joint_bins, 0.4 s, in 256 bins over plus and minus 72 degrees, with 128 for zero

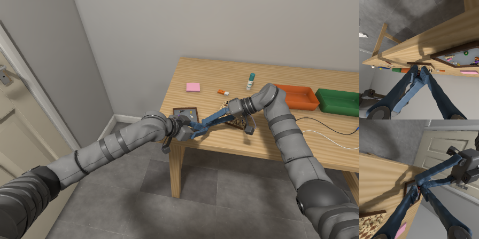R joints 47 6 -25 60 -140 106 138, 629 21 80, -7 79 -61, -50 50 71, 10. L joints 33 33 -50 105 54 -53 22, 607 34 65, 59 -59 -56, 71 71 0, 8. Camera 99 17 629, 68 15 -71, 21 -98 0

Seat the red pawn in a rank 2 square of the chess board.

128 128 128 128 128 128 128 9 128 128 128 128 128 128 128 24
